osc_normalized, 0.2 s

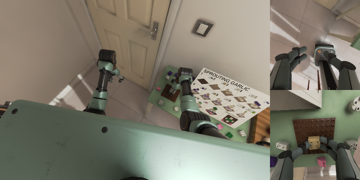R 532 -216 784, -3 1 -100, -93 36 3, 22, tips 0 -19 144, 12 19 146, -12 19 146. L 468 220 914, 0 0 -100, 0 -100 0, 44, tips 0 31 146, 12 -30 147, -12 -30 147. Base. Camera 114 11 1561, 42 8 -90, 19 -98 0

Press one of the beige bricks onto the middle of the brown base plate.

[-0.003, -0.002, -0.010, -0.001, 0.008, 0.000, 0.89, 0.000, 0.000, 0.000, 0.000, 0.000, 0.000, 0.000, 0.000, 0.000, 0.000, 0.000, 0.000, 0.000, 0.000, 0.000, 0.29, 0.000, 0.000, 0.000, 0.000, 0.000, 0.000, 0.000, 0.000, 0.000, 0.000, 0.000, 0.000]
